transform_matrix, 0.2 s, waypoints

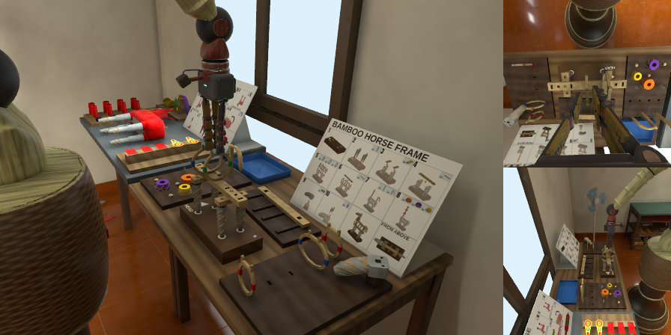R 487 -39 987, 0 0 -100, -4 100 0, 22. Base. Camera 109 -818 1320, 48 77 -42, 86 -52 2
matrix: -0.999 -0.043 0.001 0.487 -0.043 0.999 0.002 -0.039 -0.001 0.002 -1.000 0.987; gripper: 0.022
base: 0.000 0.000 0.000

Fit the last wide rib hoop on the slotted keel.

matrix: -0.998 -0.056 0.001 0.493 -0.056 0.998 0.001 -0.053 -0.001 0.001 -1.000 1.008
